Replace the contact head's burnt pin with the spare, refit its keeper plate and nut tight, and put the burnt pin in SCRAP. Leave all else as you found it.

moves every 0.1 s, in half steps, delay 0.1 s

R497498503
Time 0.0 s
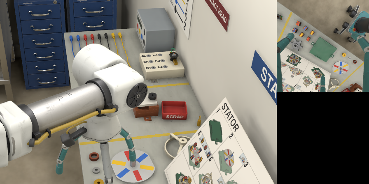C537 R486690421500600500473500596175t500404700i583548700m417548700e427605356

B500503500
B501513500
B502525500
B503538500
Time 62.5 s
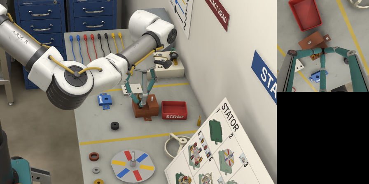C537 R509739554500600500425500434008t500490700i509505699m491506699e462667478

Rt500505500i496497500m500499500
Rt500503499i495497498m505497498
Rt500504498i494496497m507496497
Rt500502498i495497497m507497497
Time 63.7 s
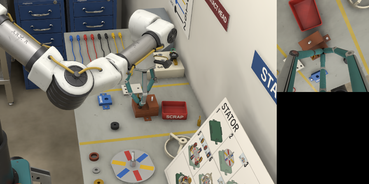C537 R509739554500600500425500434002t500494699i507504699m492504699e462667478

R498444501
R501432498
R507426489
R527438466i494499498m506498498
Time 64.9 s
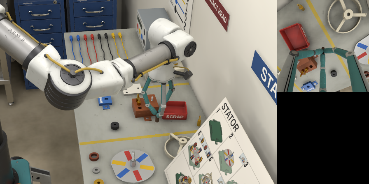C537 R523737536500600500425500434002t500494699i507504699m492504699e462662471

R498530501
R498516501
hold
hold
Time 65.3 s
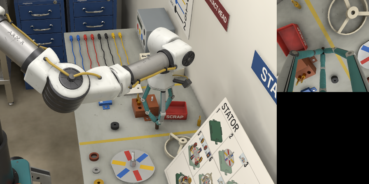C537 R523744536500600500425500434002t500494699i507504699m492504699e461665472

hold
Rt500502499i495498498m505498498
Rt500501500i498499500m502499500
Rt500499500i501500500m499500500
Rt500499500i501501500m499501500
Rt500498500i502501500m498501500
Rt500497500i502502500m498502500
Rt500493500i505503500m495503500
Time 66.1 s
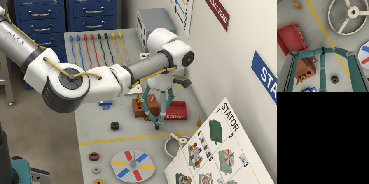C537 R523744536500600500425500434005t500493699i509505700m491505700e461665472

Rt500492500i506503500m495503500
hold
Rt500497500i502501500
R498494501
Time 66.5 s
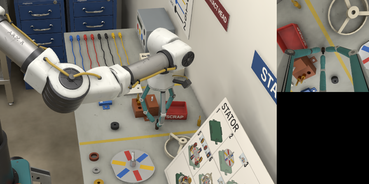C537 R523744536500600500425500434020t500484699i515508700m486508700e461665472

R498482501
R499466502500502500500
R510446503500514500500
R521434506501530498500
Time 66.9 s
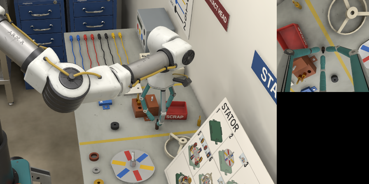C537 R523742536500600500425500434021t500483699i515508700m485508700e461664472

R545442510501554496500
R563460512503574495500
R577478514504594491500
R583490515507604489500
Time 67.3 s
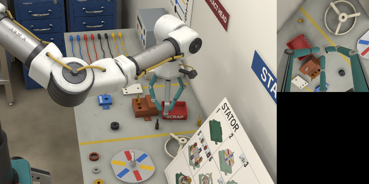C537 R530733537502600501410502457021t500483699i515508700m485508700e464661475

R585494514509612488500
R583498513511614488500
R583504515513610489500
R579512514513602489500
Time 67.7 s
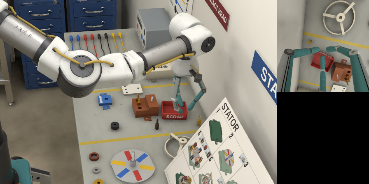C537 R546732539509600502402508520021t500483699i515508700m485508700e468661484

R559522511512588493500
R537526508510570494500
R515518504507544496500
R503508503505522497500
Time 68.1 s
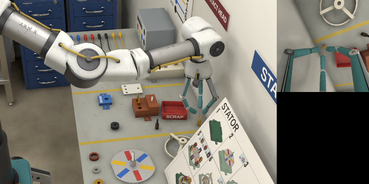C537 R557735541514599503424508565021t500483699i515508700m485508700e470661492

hold
R498498499
hold
hold
R498512501
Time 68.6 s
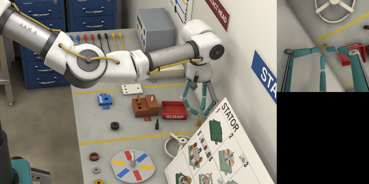C537 R559737541515599504435508575021t500483699i515508700m485508700e470662493

R497528503
R495538503
R495534503
R498520501
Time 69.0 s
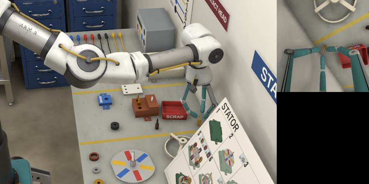C537 R559740541515599504434507575021t500483699i515508700m485508700e470663494

hold
R498500501
Rt500502501i497499500m503499500
Rt500504501i495497500m505497500
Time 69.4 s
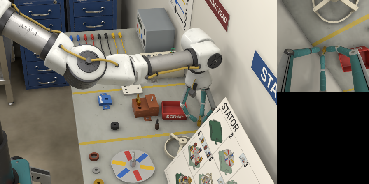C537 R559744541515599503434508575021t500483699i515508700m485508700e469664494

Rt500505500
Rt500506500i495497500m505497500
Rt500506500i495497500m505497500
Rt500506500i495497500m505497500
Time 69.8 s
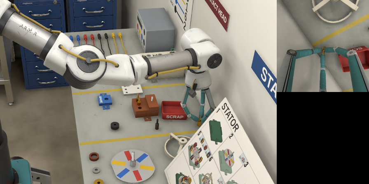C537 R559744541515599504434508575009t500489700i510505700m491505700e469664494

Rt500506500i499500500m501500500
Rt500503499i495498498m504498498
Rt500505497i492495496m508495496
hold
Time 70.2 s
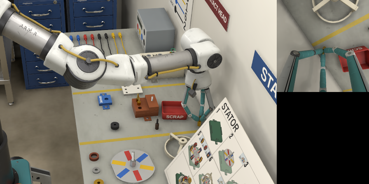C537 R559744541515599504434508575003t500494700i508505700m492505700e469664494

Rt500504498m508496497
Ri493497498m507497498
hold
hold
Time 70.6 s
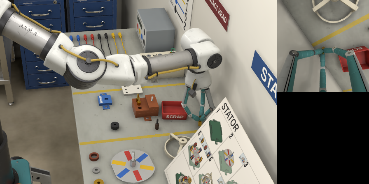C537 R559744541515599504434508575002t500494699i507503700m493504700e469664494

R498478501
R495456503e503494497
R489422503
R478400505498498499500
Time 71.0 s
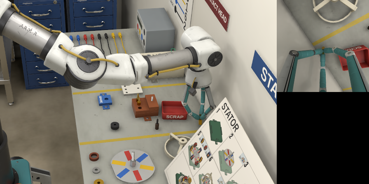C537 R559743541516599504434508575002t500494699i507504700m493504700e469664494

R452396510496488499500
R423412519494472500500
R395446524491444504500
R376472530488416507500
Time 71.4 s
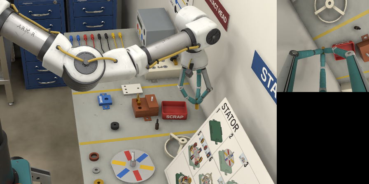C537 R552726543516599503430509571002t500494699i507504700m493504700e469661487

R368490532485394511500
R365498533482378512500t500503499i492497497m508497497
R365500533484372512500
R372506533488372513500
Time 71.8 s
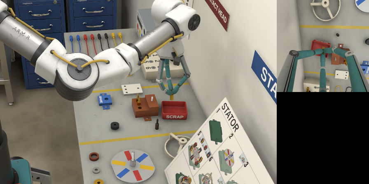C537 R531722548511599502403510521002t500494699i507504700m493504700e466662479

R394520526490382514500e491508487
R423538519495396513500
R456548511497424510500
R480548505498452506500
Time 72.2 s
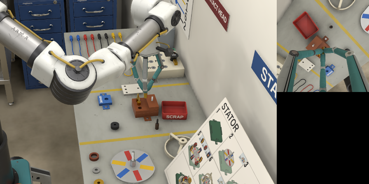C537 R513725553503600500409503458002t500494699i507504700m493504700e464662477

R493534502
hold
hold
hold
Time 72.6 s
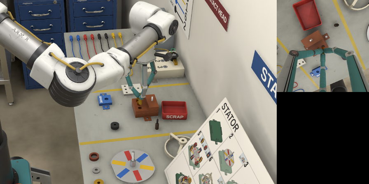C537 R509733553500600500425499434002t500494699i507504700m493504700e464664477

hold
R495500503
R495504503
R495512503
R498518501
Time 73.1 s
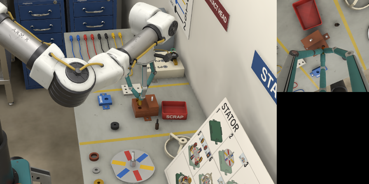C537 R509733554500600500425500434002t500494699i507504700m493504700e464664477

R498520501
R498516501
R498512501
R498510501
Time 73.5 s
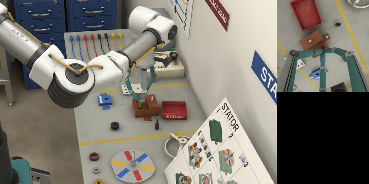C537 R509737554499600500425499434002t500494699i507504700m493504700e463666478

hold
hold
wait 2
R498504501
R498510501
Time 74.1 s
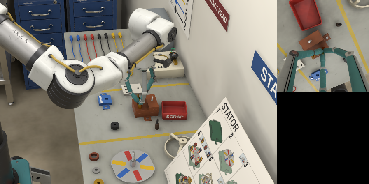C537 R509738554500600500425500434002t500494699i507504700m493504700e463666478

R496510501
hold
hold
Rt500502500i493498498m506498498
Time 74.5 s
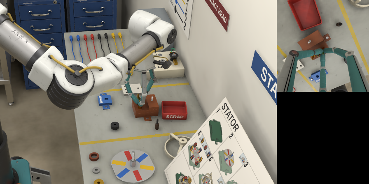C537 R509740554500600500425500434002t500494699i507504700m493504700e462667478

Rt500501500i498499499m502499499
Rt500499500i501500500m499500500
Ri501501500m499501500
Rt500498500i501501500m498501500
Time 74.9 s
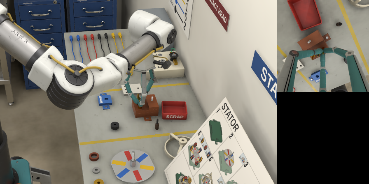C537 R508740554500600500425500434003t500493700i508504700m492504700e462667478

Rt500498500i502501500m498502500
Rt500494500i505503500m495503500
Rt500493500i505503500m495503500
hold
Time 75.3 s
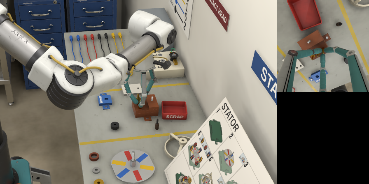C537 R508740554500600500425500434010t500489699i511506700m490506700e462667478

hold
R499494502
R498482501
R497466503t500498500i502501500m498501500
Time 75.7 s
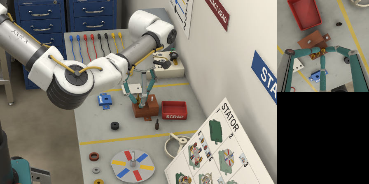C537 R509740554500600500425500434019t500484700i514508700m486508700e462667478

R494452517501506498500t500492500i507504500m493504500
R490446537500512500500t500487500i511507500m489506500
R485456575500522500500t500484500i514508500m486508500
R481472607500532500500t500484500i515509500m485509500
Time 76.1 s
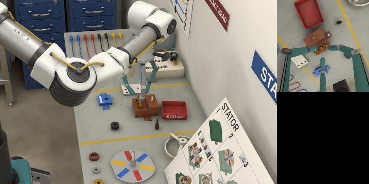C537 R508732557500600500422500438040t500473700i523513700m477513700e464665479

R474492630500540500500t500484500i515509500m485509500
R473506634500544500500t500489500
R477532614498544499500
R482556586500542500500
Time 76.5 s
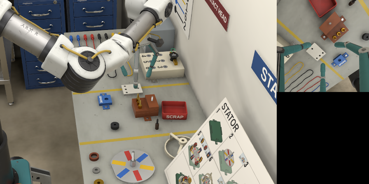C537 R505731576500600500411500454076t500455700i539522700m462522700e468667495

R487564550501538498500e482538547
R492556523501530498500
R496534509501520498500
hold
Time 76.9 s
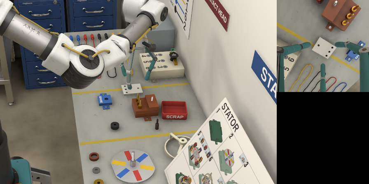C537 R503742587500600500403500478079t500454700i540523700m460523700e466673506

hold
hold
hold
R498516499
R498532501
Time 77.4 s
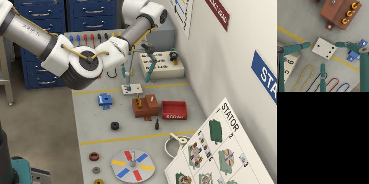C537 R503743587500600500402500480079t500454700i540523700m460523700e465674507

R498542501
R498536501t500503500i497498500m502498500
R498524501t500505500i495497500m504497500
Rt500505500m504497500
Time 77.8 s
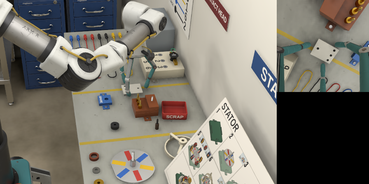C537 R503749587500600500402500480078t500454700i539523700m460523700e464676507

Rt500505500i495497500m505498500
Rt500505500i495497500m505498500
Rt500505500i495497500m505497500
Rt500505500i495497500m505497500
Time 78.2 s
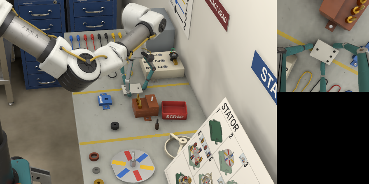C537 R503751587500600500402500480064t500462700i533519700m466519700e464676507

Rt500505500i499500500m500500499
Rt500503499i494497498m505498498
R498490501t500507498i488493497m512494497
R498470501t500510497i482490495m519490496
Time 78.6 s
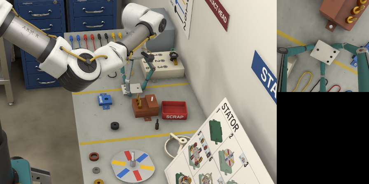C537 R503751587500600500402500480060t500466699i532518700m467519699e464676507

R502440494t500511498i482491496
R506406485
R516398461i482492496
R531414428
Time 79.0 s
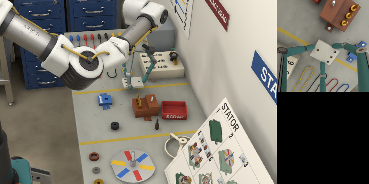C537 R504740586500600500402500480057t500467699i532517699m468518699e466673506

R544446396m518492496e504474420
R552474379e494482414
R547496390
R536510416i481493496
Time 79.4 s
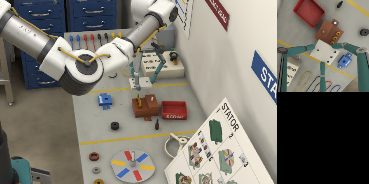C537 R511731568500600500402500480057t500467699i532517699m468518699e467668493

R521514450
hold
R502502494
hold
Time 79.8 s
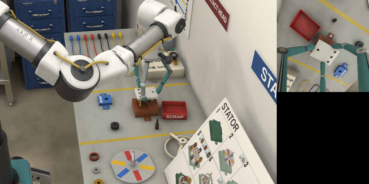C537 R515734559500600500402500480057t500468699i532518699m468518699e465667486

Rm519493496
hold
hold
R498498501i481494496
R498500501
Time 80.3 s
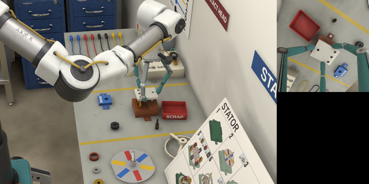C537 R515734559500600500402500480057t500468699i532518699m468518699e465667486

R498506501
R498512501
R498514501t500508498m519494496
R498516501
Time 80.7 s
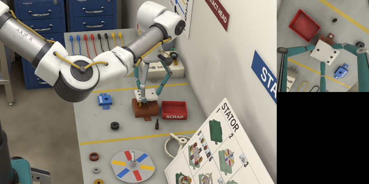C537 R515735559500600500402500480057t500468699i531519699m468518699e465668486

R496516499
R496516499
R498516499
R498516501
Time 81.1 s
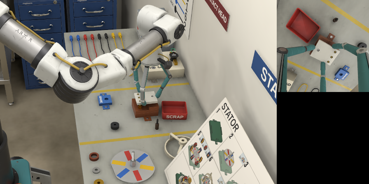C537 R515738559500600500402500480057t500468698i532519699m468519699e464669486

hold
hold
hold
hold
R498498501t500504499i490497498m510497498
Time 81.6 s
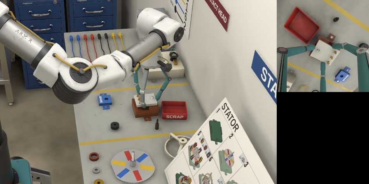C537 R515740559500600500402500480057t500468698i532519699m468519699e464670486

Rt500501500i500500501m500500501
Rt500499500i501500500m499500500
Rt500498500i501500500m499500500
Rt500497500i501501500m499501500
Rt500497500i502502500m498502500
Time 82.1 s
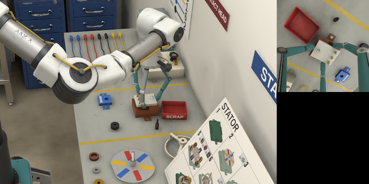C537 R515741559500600500402500480061t500467698i534519700m466520699e464670486

Rt500491501i505503500m494503500
Rm495502500
Rt500494501m498501500
hold
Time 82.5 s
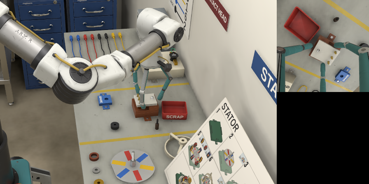C537 R515741559500600500402500480074t500458699i538522700m461522700e464670486

R498488499t500499500
R498474499t500499500
R493456496500490500500t500506500i495497500m505497500
R481444487500476500500t500512500i490494500m510494500
